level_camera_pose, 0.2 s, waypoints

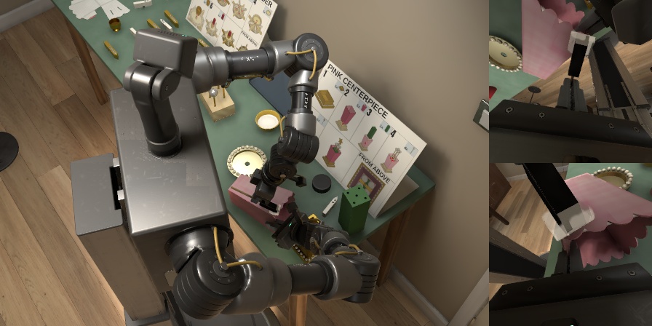R -10 1519 825, -63 56 54, 65 0 76, 2. L -50 1400 845, -38 92 4, -26 -7 -96, 3. Base. Camera 1565, -5 82 57, 100 6 0
R498880456437556554565500576002 L488850461462592504474493404003 B500500500

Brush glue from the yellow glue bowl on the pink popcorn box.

R498880456437556554565500576000 L482849469462592503474493404000
